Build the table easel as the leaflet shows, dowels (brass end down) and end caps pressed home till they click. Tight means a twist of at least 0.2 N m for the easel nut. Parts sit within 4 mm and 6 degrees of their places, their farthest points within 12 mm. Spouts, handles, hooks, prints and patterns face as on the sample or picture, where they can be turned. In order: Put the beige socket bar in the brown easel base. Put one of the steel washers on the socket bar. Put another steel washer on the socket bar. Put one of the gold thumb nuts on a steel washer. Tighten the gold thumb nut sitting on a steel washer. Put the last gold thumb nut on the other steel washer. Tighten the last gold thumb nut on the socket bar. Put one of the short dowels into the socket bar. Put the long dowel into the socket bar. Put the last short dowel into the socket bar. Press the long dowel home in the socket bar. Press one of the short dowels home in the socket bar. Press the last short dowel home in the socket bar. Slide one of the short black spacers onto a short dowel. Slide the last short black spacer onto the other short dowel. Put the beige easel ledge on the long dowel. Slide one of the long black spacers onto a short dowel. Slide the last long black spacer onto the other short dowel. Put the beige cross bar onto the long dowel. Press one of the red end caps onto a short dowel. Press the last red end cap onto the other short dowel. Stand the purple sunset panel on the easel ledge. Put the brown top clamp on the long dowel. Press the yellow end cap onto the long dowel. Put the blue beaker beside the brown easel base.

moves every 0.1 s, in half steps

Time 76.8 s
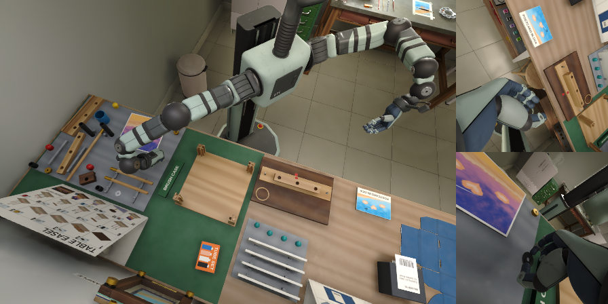C566 R432729341500600499557501582011t514522591i515555592m505538554r491535548e467649348 L648680358407529477466409524019t512477605i518445605m503445605r490444602e676640445

hold
R499498502
hold
R501498503
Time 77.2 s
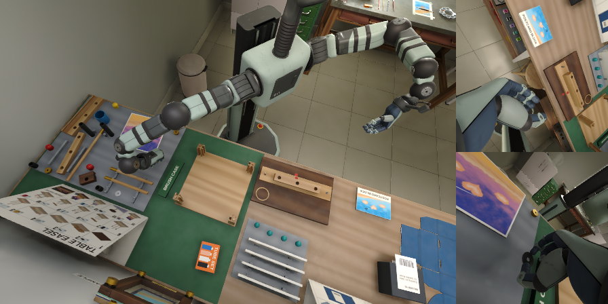C566 R432729341500600499557501582011t514522591i515555592m505538554r491536548e467648348 L647680358407529477466409524019t512477605i518445605m503445605r490444602e676640445

R513494501
R526488496
R549478493502502501500
R572470490
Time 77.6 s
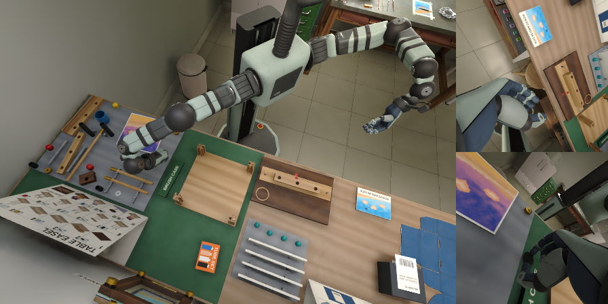C566 R440726340500600500558500582011t514522591i515555592m505538554r491536548e472645345 L647680358407529477466409524019t512477605i518445605m504445605r490444602e676640445

R587464485499504502500
R594462484e586444472
R593462486500504500500e580442486
R593462486
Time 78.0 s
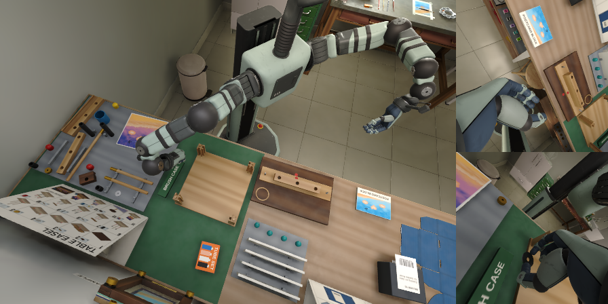C566 R459719336498600500560501580011t514522591i515555592m505538554r491536548e490634338 L648680358407529477466409524019t512477605i518445605m504445605r490444602e676640445

R591462485500504500500
R591462485500504500500
R591462485500504500500
R591464485
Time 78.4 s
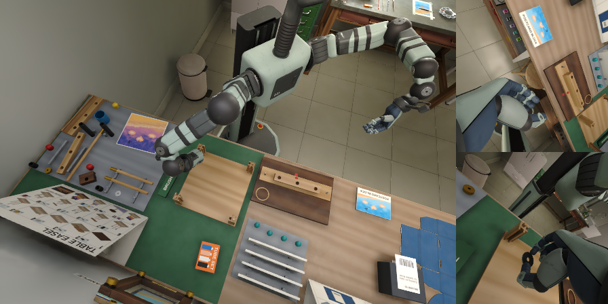C566 R479711332498600500562501579011t514522591i515555592m505538554r491536548e505625339 L648680358407529477466409524019t512477605i518445605m503445605r490444602e676640445

R593470486500504500500
R593476486
R592486483500504500500
R594494484
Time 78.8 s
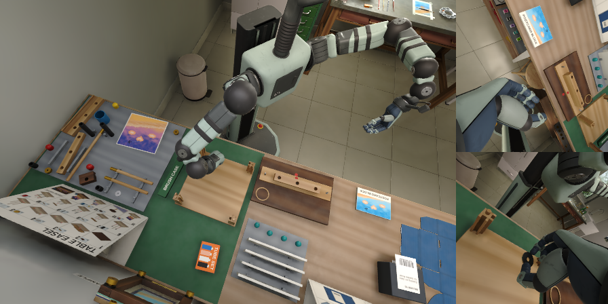C566 R499707329497600500564502577011t514522591i515555592m505538554r491536548e515618343 L648680358407529477466409524019t512477605i518445605m503445605r490444602e676640445

R594498484500504500500
R594500484500504500500
R594500484500504500500
R592500483
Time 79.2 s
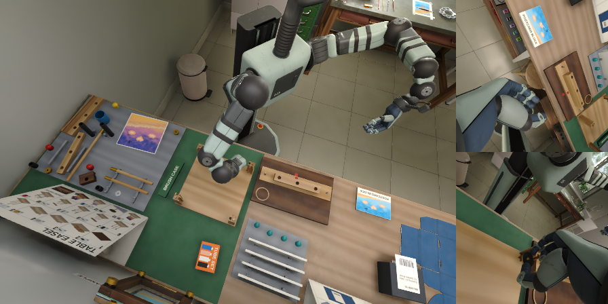C566 R519707325496600501565502576011t514522591i515555592m505538554r491536548e523616346 L648680358407529477466409524019t512477605i518445605m504445605r490444602e676640445

R592498483498504499500
R594498484
R595498482500504500500
R594500484500504500500
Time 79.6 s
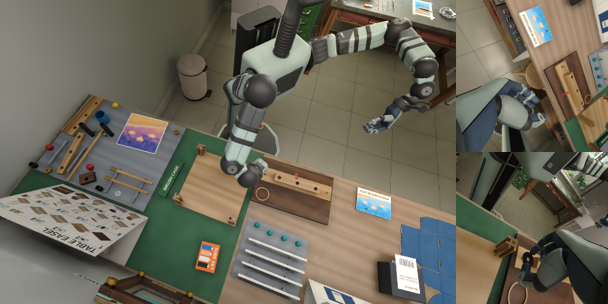C566 R539707321496600501567503574011t514522591i515555592m505538554r491536548e529615347 L648680358407529477466409524019t512477605i518445605m503445605r490444602e676640445

R595500482500504500500
R594500484500504500500
R592500483
R592500483498504499500
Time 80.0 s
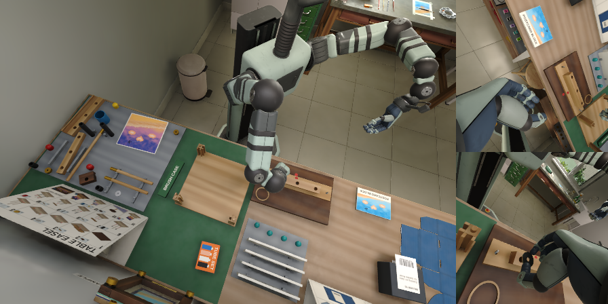C566 R560707317495600501569503572011t514522591i515555592m505538554r491536548e533618345 L648680358407529477466409524019t512477605i518445605m504445605r490444602e676640445

R593500481
R594498484500504500500
R594500484500504500500
R592500483500504500500
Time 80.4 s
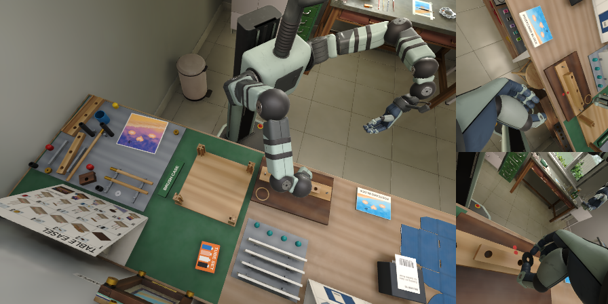C566 R580707314495600501571503570011t514522591i515555592m505538554r491536548e538623342 L648680358407529477466409524019t512477605i518445605m503445605r490444602e676640445

R592500483500504500500
R592500483
R590510482498504499500
R583524484
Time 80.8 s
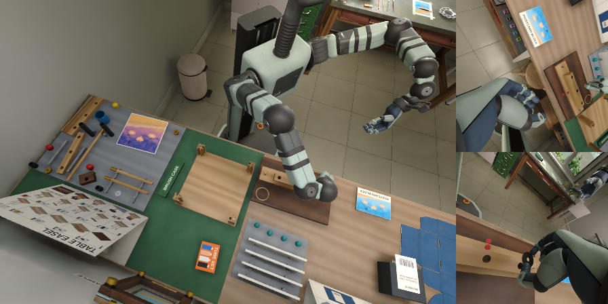C566 R600709310494600501573504568011t514522591i515555592m505538554r491536548e544633336 L648680358407529477466409524019t512477605i518445605m504445605r490444602e676640445

R574540486500502500500
R564552488500502500500
R554558491
R546554494498502499500
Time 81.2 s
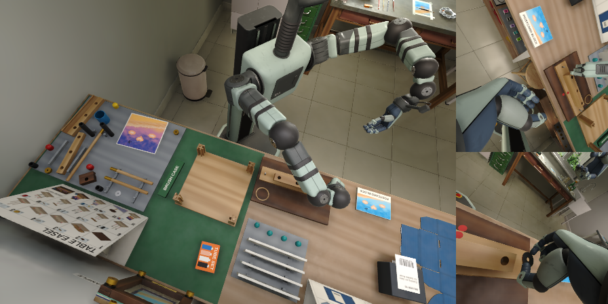C566 R613718307494600501574504568011t514522591i515555592m505538554r491536548e552649332 L648680358407529477466409524019t512477605i518445605m503445605r490444602e676640446

R537546494
R535540495498502499500
R526532496
R516522498500502500500
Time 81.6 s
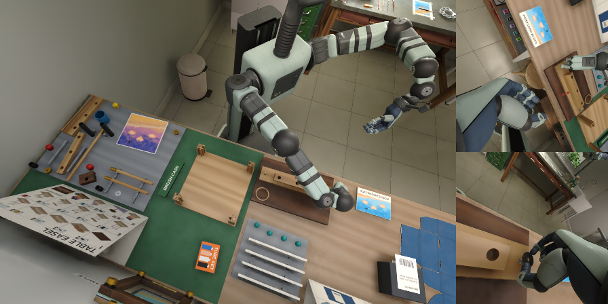C566 R621728306494600501574504567011t514522591i515555592m505538554r491536548e556662331 L648680358407529477466409524019t512477605i518445605m503445605r490444602e676640446

R504510500
hold
R497498503
hold
hold
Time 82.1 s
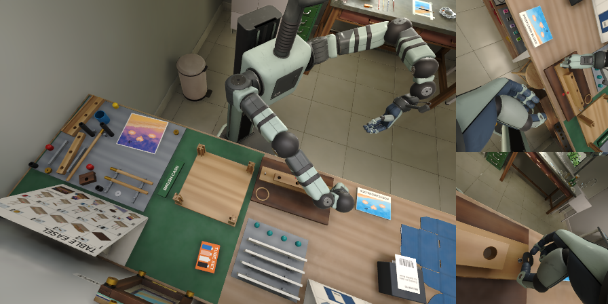C566 R622729305494600501575504566011t514522591i515555592m505538554r491536548e557664331 L648680358407529477466409524019t512477605i518445605m503445605r490444602e676640446

R496498505498498495500
R493496506496498489500
R491496507497500488500
R491498505498500490500
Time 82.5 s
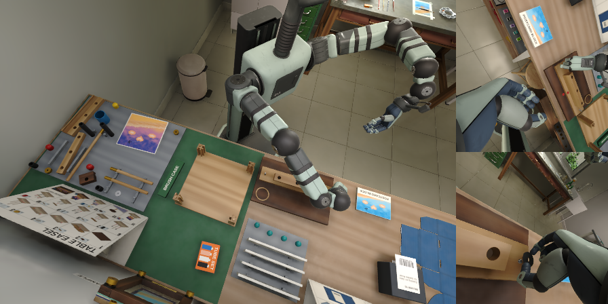C566 R621729306500600499575501567011t514522591i515555592m505538554r491536548e556660331 L648680358407529477466409524019t512477605i518445605m504445605r490444602e676640446

R494502504
R497504503
R497504503
R497504503
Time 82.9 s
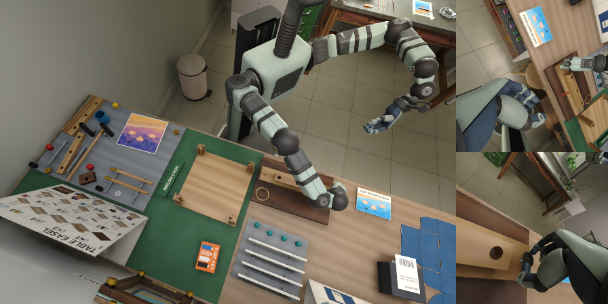C566 R621729306501600499574500567011t514522591i515555592m505538554r491536548e556660331 L648680358407529477466409524019t512477605i518445605m504445605r490444602e676640446

R497504503
R497506503
R497508503
R497508503
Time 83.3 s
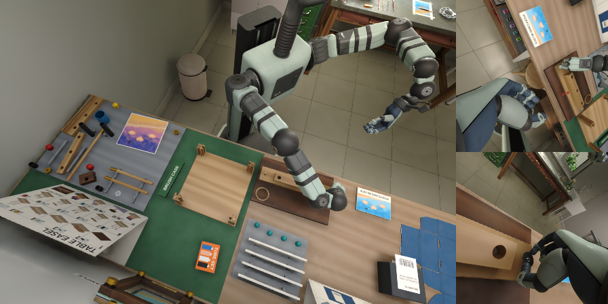C566 R621731306501600499574500567011t514522591i515555592m505538554r491536548e556661331 L648680358407529477466409524019t512477605i518445605m503445605r490444602e676640446

R497508503
R497510503
R497510503
R497508503
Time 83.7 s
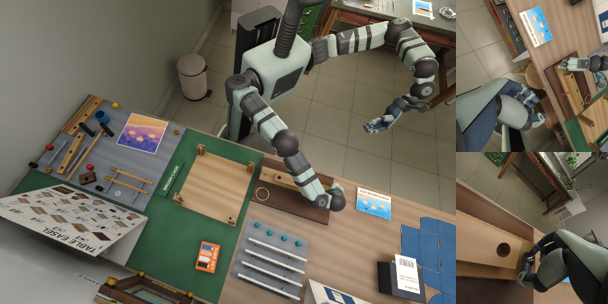C566 R621733306501600499574500567011t514522591i515555592m505538554r491536548e556662331 L648680358407529477466409524019t512477605i518445605m503445605r490444602e676640446

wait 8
Rt500502499i501496498
Rt500501500i500499500
Rt500499500i500501500
hold
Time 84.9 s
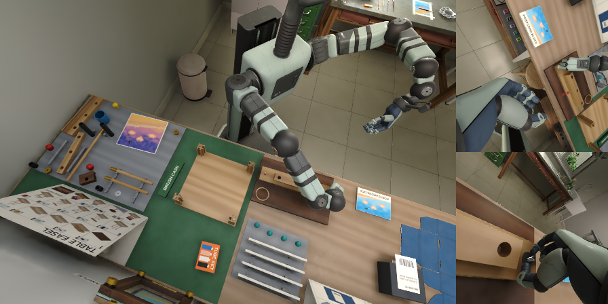C566 R621734306501600499574500567011t514522591i515555592m505538554r491536548e556662331 L648680358407529477466409524019t512477605i518445605m503445605r490444602e676640446

Rt500498500i500502500
Rt500498500i500502500
Rt499495500i499506500
Ri498508500m500499504r500499503
Ri498508500m500500505r500499504
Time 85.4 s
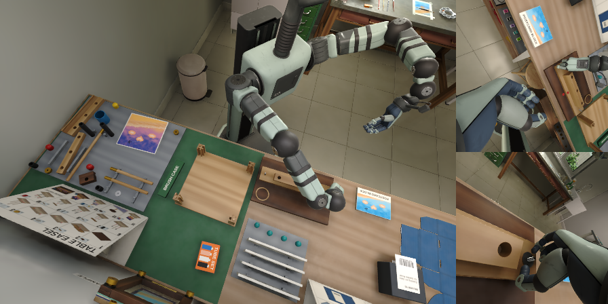C566 R621734306501600499574500567018t514518591i514560591m505537555r491535549e556662331 L648680358407529477466409524019t512477605i518445605m503445605r490444602e676640446

Ri499506500m500500505r500499505
R497494501m500500505r500499504
R497488501r500499503
R497474503t500499500i500499500
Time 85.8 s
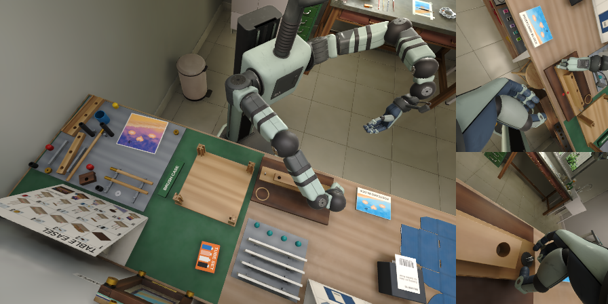C566 R621733306501600499574500567022t513516591i513565591m505537561r492534554e556662331 L648680358407529477466409524019t512477605i518445605m503445605r490444602e676640446

R496460505r500500501
R488450502498504499500i500498500
R474446500498510499500
R458444497500516500500
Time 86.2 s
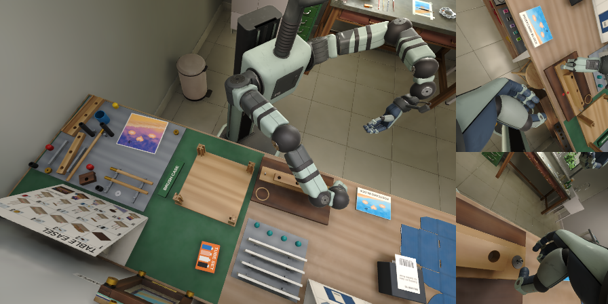C566 R620725306501600498576500565022t513515591i513564591m505537562r492534555e554652332 L648680358407529477466409524019t512477605i518445605m503445605r490444602e676640446

R440440492501524498500
R429438489501532498500
R420436489500534500500
R418442489502534501500
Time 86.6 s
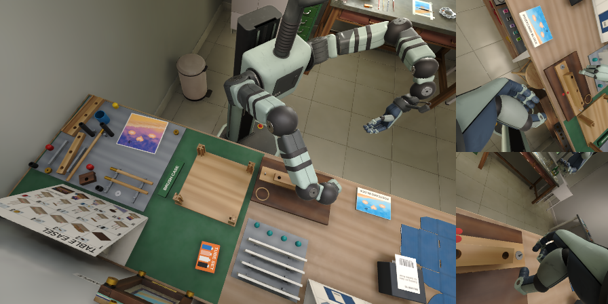C566 R607712304502600498587500550022t513515591i513563591m505537562r492534555e546633337 L648680358407529477466409524019t512477605i518445605m503445605r490444602e676640446

R417454490502536501500
R419472491500536500500
R420486494500536500500
R419496496500534500500
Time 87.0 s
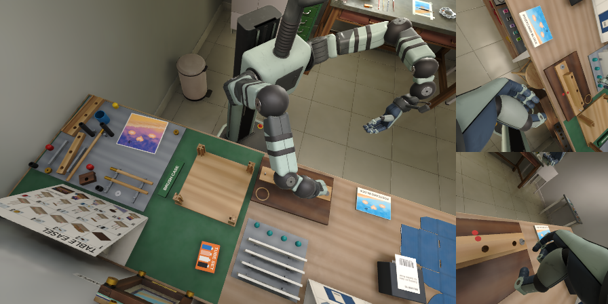C566 R588704301501600498598499522022t513515591i513563591m505537562r492534555e536620344 L648680358407529477466409524019t512477605i518445605m503445605r490444602e676640445

R419498496500534500500
R419500496500536500500
R419500496500536500500
R419500496500536500500
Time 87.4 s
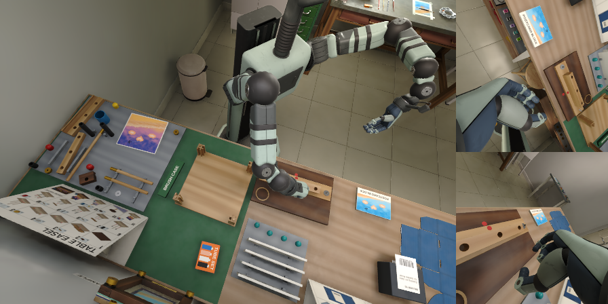C566 R571704300501600498600499496022t513515591i513563591m505537562r492534555e529614349 L648680358407529477466409524019t512477605i518445605m504445605r490444602e676640445

R420498494500536500500
R420498494502536501500
R419498496502536501500
R419500496500536500500
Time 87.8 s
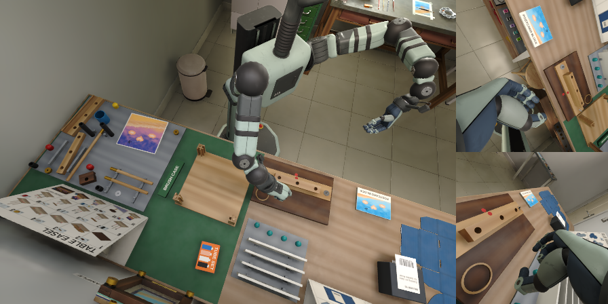C566 R554704298501600498595499470022t513515591i513563591m505537562r492534555e521610353 L648680358407529477466409524019t512477605i518445605m504445605r490444602e676640445

R421500496500536500500
R422500495500536500500
R422500495500534500500
R419500496500534500500e493498506
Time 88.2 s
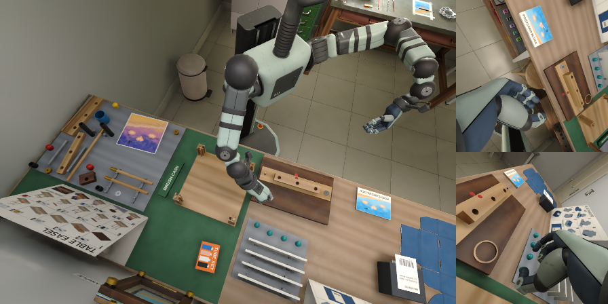C566 R537704297501600498584498446022t513515591i513563591m505537562r492534555e515608356 L648680358407529477466409524019t512477605i518445605m503445605r490444602e676640445

R419500496500536500500e514500497
R422498495500536500500e515502496
R422498495500536500500e510504491
R419498496500536500500e504506491
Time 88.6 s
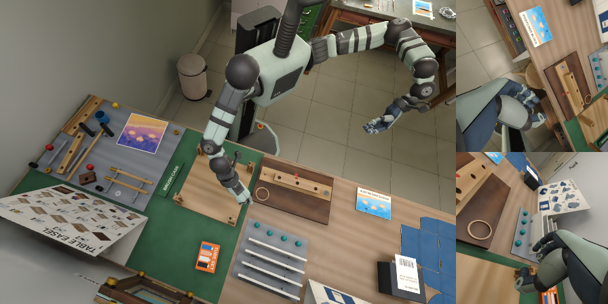C566 R520704295501600498567498426022t513515591i513563591m505537562r492534555e516608356 L648680358407529477466409524019t512477605i518445605m504445605r490444602e676640445

R419500496500536500500e494504493
R419500496500536500500e491506492
R420500498500536500500e499508487
R421500501500536500500e497508488
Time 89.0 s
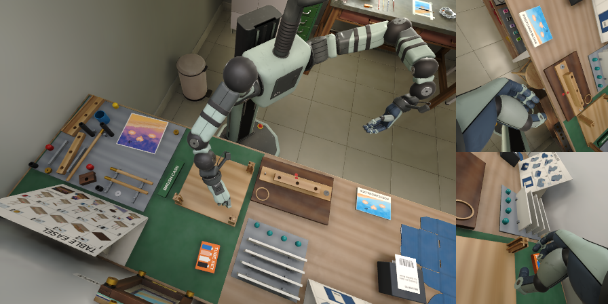C566 R505704294501600498548498412022t513515591i513563591m505537562r492534555e515609354 L648680358407529477466409524019t512477605i518445605m503445605r490444602e676640445

R422500504500536500500
R422500504500536500500
R421498505500536500500
R421498505500536500500
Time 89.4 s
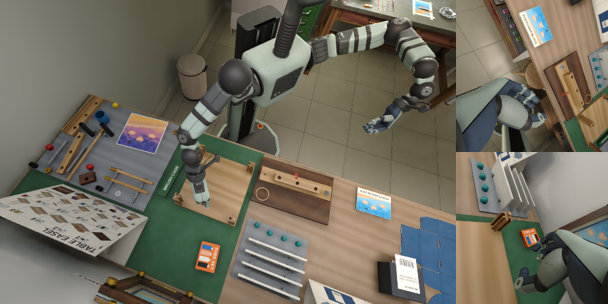C566 R487704295501600498520498402022t513515591i513563591m505537562r492534555e511610354 L648680358407529477466409524019t512477605i518445605m503445605r490444602e676640445

R421500505500536500500
R423500506502536501500e496516479
R421498505502536501500e502518475
R424500504500536500500e491516481
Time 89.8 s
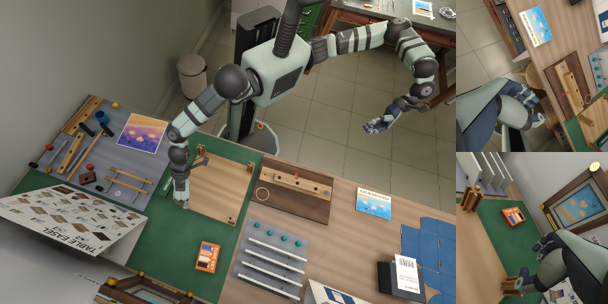C566 R470704295500600499493499400022t513515591i513563591m505537562r492534555e509612351 L648680358407529477466409524019t512477605i518445605m503445605r490444602e676640445

R421502505500536500500
R422504510500536500500
R421510512500536500500
R423518512500536500500
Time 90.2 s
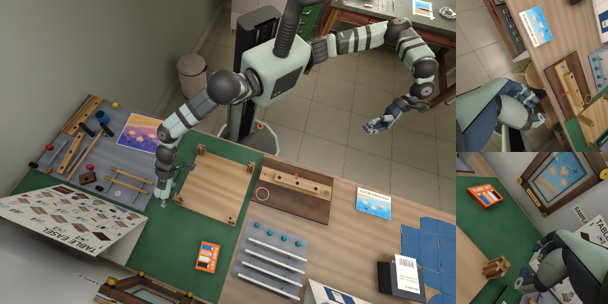C566 R453706297501600499467499406022t513515591i513563591m505537562r492534555e504615349 L648680358407529477466409524019t512477605i518445605m503445605r490444602e676640445

R423522512499536502500
R420524514499538502500
R422524514500538500500
R422526514500536500500
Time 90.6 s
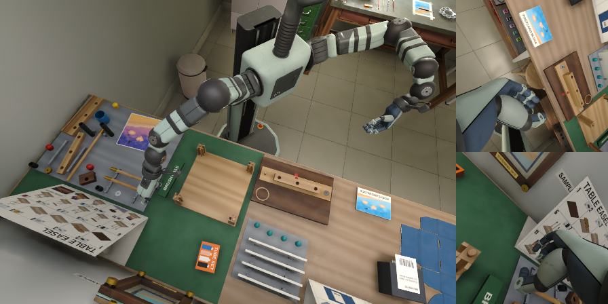C566 R439710299500600499446499416022t513515591i513563591m505537562r492534555e497621346 L648680358407529477466409524019t512477605i518445605m504445605r490444602e676640445

R422526514500536500500
R422524514500538500500
R421524516502538501500
R422526514502536501500
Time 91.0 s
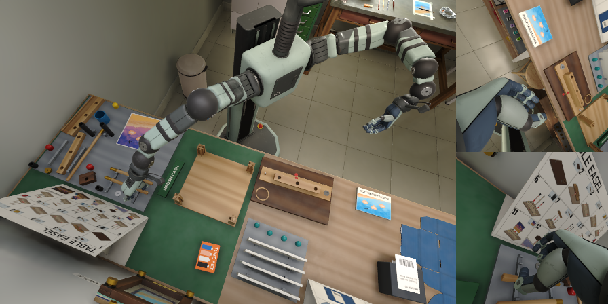C566 R420716301501600499423500436022t513515591i513563591m505537562r492534555e489628343 L647680358407529477466409524019t512477605i518445605m504445605r490444602e676640445

R422526514499536502500
R422524514499538502500
R421524516500538500500
R424524515500536500500
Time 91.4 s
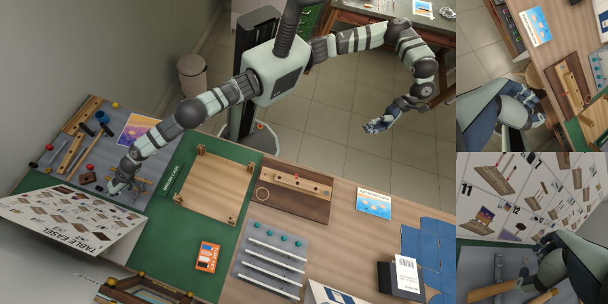C566 R403722304501600499408500460022t513515591i513563591m505537562r492534555e479638343 L647680358407529477466409524019t512477605i518445605m503445605r490444602e676640445

R425524513500536500500
R435520514500532500500
R454514511499522502500
R473506506499512502500
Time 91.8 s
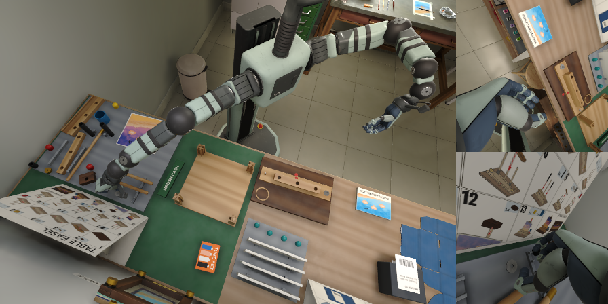C566 R390727306501600499402501481022t513515591i513563591m505537562r492534555e471649344 L647680358407529477466409524019t512477605i518445605m503445605r490444602e676640445

R489500504
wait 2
R501498503500500500500
hold
R501502503
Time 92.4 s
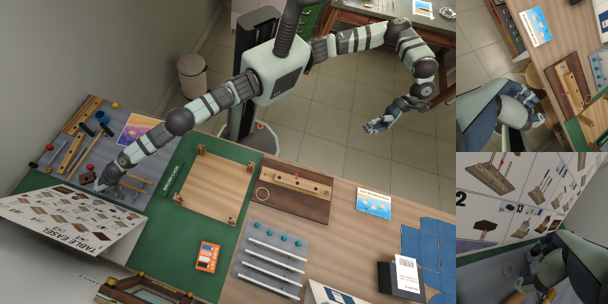C566 R388727306501600499401500483022t513515591i513563591m505537562r492534555e470650344 L647680358407529477466409524019t512477605i518445605m503445605r490444602e676640445

R506510502
R509522504
R514534504
R513538506502502501500
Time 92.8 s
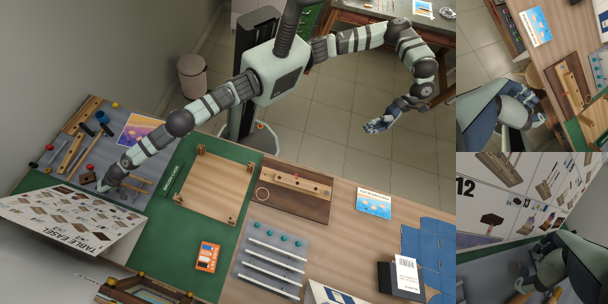C566 R389731306501600499401500483022t513515591i513563591m505537562r492534555e470652343 L648680358407529477466409524019t512477605i518445605m504445605r490444602e676640445

R509534504
R506524502
R503516503
R501508503
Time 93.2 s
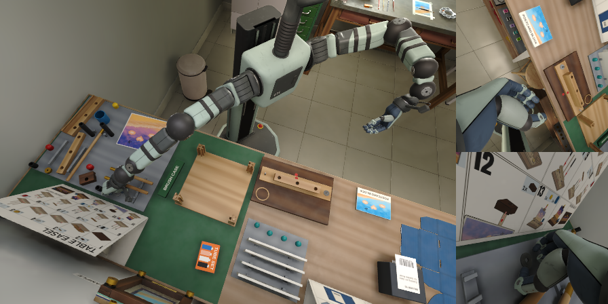C566 R391738307500600500401500484022t513515591i513563591m505537562r492534555e470655342 L647680358407529477466409524019t512477605i518445605m504445605r490444602e676640445

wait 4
R501500503
R501502503
R501504503498498499500
R501498503500500500500
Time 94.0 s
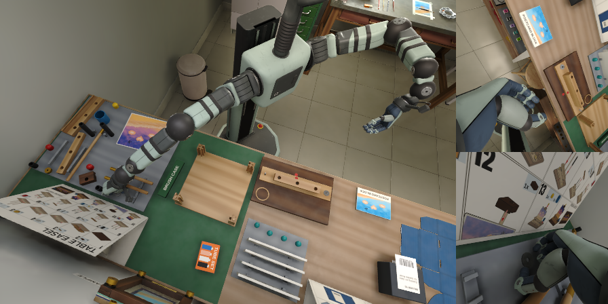C566 R391739306500600500401500484022t513515591i514563591m505537562r492534555e470655343 L648680358407529477466409524019t512477605i518445605m504445605r490444602e676640445

R501498503500500500500
Ri500500501
hold
hold
hold
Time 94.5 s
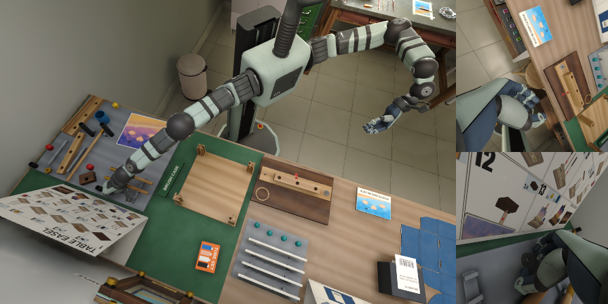C566 R391739306500600500401500484022t513516591i514563592m505537562r492534555e470655342 L648680358407529477466409524019t512477605i518445605m504445605r490444602e676640445

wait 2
Rt500503500i500498500
Rt501505500i501495500
hold
Ri501495500
Ri500495500
